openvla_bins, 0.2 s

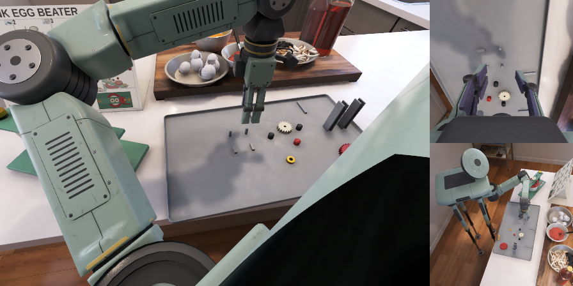R 86 -89 487, -1 64 77, -8 -77 64, 57. Base. Head -40 50. Camera 423, 0 -64 -77

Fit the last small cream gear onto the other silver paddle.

165 130 141 127 116 112 120 128 128 128 128 128
